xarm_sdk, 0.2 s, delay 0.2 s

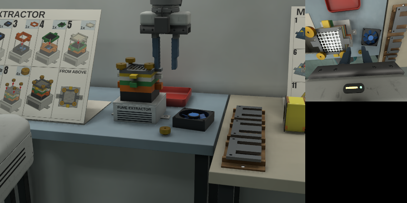R 380 -374 946, 0 0 -100, -20 -98 0, 30. Base. Camera -553 -398 1141, 95 6 -30, 6 -100 -1
arm.set_servo_cartesian([379.6, -374.4, 945.7, 179.9, 0.2, -11.6])
arm.set_gripper_position(235)
base.move(0.0, 0.0, 0.0)

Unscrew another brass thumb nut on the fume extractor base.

arm.set_servo_cartesian([388.6, -348.4, 944.5, 180.0, 0.1, -11.8])
arm.set_gripper_position(240)
base.move(0.2, 0.0, 0.0)
